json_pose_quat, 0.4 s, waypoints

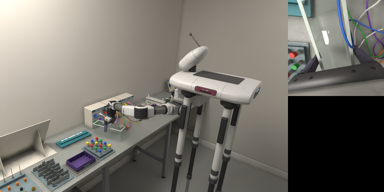R 731 274 80, 16 5 -99, 26 -96 0, 98. Base. Camera -398 1359 966, 55 -76 -35, -80 -60 6
{"arm": {"position": [0.731, 0.274, 0.080], "rotation": [0.012, -0.988, -0.132, -0.084], "gripper": 0.098}, "base": [0.000, 0.000, 0.000]}

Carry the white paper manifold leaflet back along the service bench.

{"arm": {"position": [0.714, 0.279, 0.191], "rotation": [0.018, -0.987, -0.136, -0.086], "gripper": 0.100}}
